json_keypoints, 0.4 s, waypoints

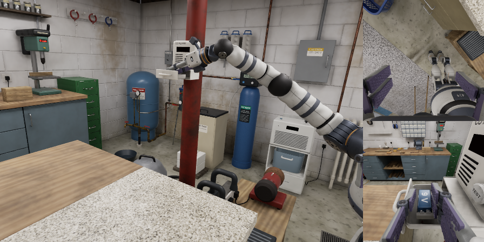R 611 -509 381, 67 -65 -37, -70 -71 -1, 31. L 365 220 225, -12 0 -99, 0 -100 0, 120. Camera 756 445 432, -19 -94 -27, -98 18 4
{"right": {"points": [531.4, -431.3, 425.1, 629.3, -490.6, 380.9, 593.6, -527.0, 380.2]}, "left": {"points": [379.9, 220.5, 344.3, 365.2, 150.2, 225.4, 365.0, 290.2, 225.1]}}

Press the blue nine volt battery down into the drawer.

{"right": {"points": [531.2, -431.2, 443.5, 628.6, -491.9, 400.5, 593.1, -527.6, 399.8]}, "left": {"points": [379.8, 220.4, 344.9, 365.1, 150.2, 226.0, 364.9, 290.2, 225.7]}}
